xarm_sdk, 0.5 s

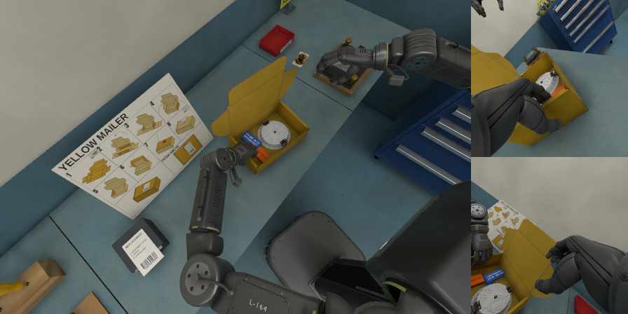R 506 -179 294, 27 40 -87, 79 42 44, 44, tips 13 11 104, 18 68 105, 3 68 105, -10 69 103, -23 69 92. L 517 91 57, 1 -14 -99, -9 99 -14, 30, tips 13 -18 104, 18 -61 105, 3 -61 105, -10 -62 102, -23 -63 92. Base. Camera 298 289 800, 32 -21 -93, -60 -80 -3
right.set_servo_cartesian([505.7, -179.4, 294.1, 153.1, -11.8, 123.8])
right.set_gripper_position(460)
right.move_thumb(12.7, 11.4, 104.5)
right.move_index(17.8, 67.6, 105.5)
right.move_middle(3.5, 67.8, 105.3)
right.move_ring(-10.1, 68.6, 102.6)
right.move_little(-23.4, 69.3, 92.1)
left.set_servo_cartesian([517.3, 91.1, 56.8, -172.1, -0.3, -174.9])
left.set_gripper_position(318)
left.move_thumb(12.6, -18.1, 104.5)
left.move_index(18.0, -60.8, 105.2)
left.move_middle(3.3, -60.9, 105.3)
left.move_ring(-10.4, -61.5, 102.4)
left.move_little(-22.8, -63.0, 91.8)
base.move(0.0, 0.0, 0.0)

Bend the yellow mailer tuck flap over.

right.set_servo_cartesian([586.6, -123.4, 345.5, 154.4, -17.9, 103.8])
right.set_gripper_position(463)
right.move_thumb(12.9, 11.2, 104.5)
right.move_index(17.0, 67.8, 105.4)
right.move_middle(3.4, 67.6, 105.3)
right.move_ring(-10.1, 68.4, 102.6)
right.move_little(-22.7, 69.9, 92.0)
left.set_servo_cartesian([517.6, 91.0, 56.8, -172.1, -0.3, -174.9])
left.set_gripper_position(320)
left.move_thumb(12.7, -18.5, 104.7)
left.move_index(18.0, -60.1, 104.9)
left.move_middle(3.3, -61.3, 104.8)
left.move_ring(-10.4, -61.9, 102.1)
left.move_little(-22.8, -63.2, 91.8)
base.move(-0.1, 0.1, 0.0)
